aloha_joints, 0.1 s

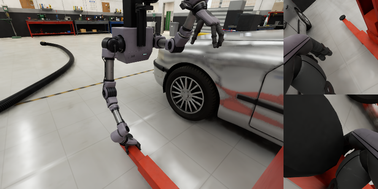R joints 4 12 56 58 -61 -125, 352 -269 95, 25 0 -97, 0 100 0, 69, tips 15 2 124, 24 87 125, 5 85 125, -14 85 122, -36 87 110. L joints 87 -22 64 164 115 -170, 621 -41 904, 1 1 -100, -100 0 -1, 96, tips 15 12 123, 26 -105 124, 5 -106 125, -16 -106 122, -40 -102 103. Torso joints 14. Base. Camera 963 -682 995, -68 55 -48, 62 78 1
[1.516, -0.385, 1.124, 2.860, 2.009, -2.964, 1.00, 0.015, 0.012, 0.123, 0.026, -0.105, 0.124, 0.005, -0.106, 0.125, -0.016, -0.106, 0.122, -0.040, -0.102, 0.103, 0.068, 0.205, 0.983, 1.020, -1.070, -2.180, 0.72, 0.015, 0.002, 0.124, 0.024, 0.087, 0.125, 0.005, 0.085, 0.125, -0.014, 0.085, 0.122, -0.036, 0.087, 0.110, 0.014, 0.000, 0.000, 0.000]

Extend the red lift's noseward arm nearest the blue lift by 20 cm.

[1.515, -0.387, 1.125, 2.859, 2.010, -2.964, 1.00, 0.015, 0.012, 0.123, 0.026, -0.105, 0.124, 0.005, -0.106, 0.125, -0.016, -0.106, 0.122, -0.040, -0.102, 0.103, 0.053, 0.209, 0.998, 1.025, -1.070, -2.178, 0.53, 0.016, 0.027, 0.122, 0.023, 0.074, 0.124, 0.005, 0.081, 0.124, -0.014, 0.083, 0.122, -0.036, 0.088, 0.110, 0.014, 0.000, 0.000, 0.000]
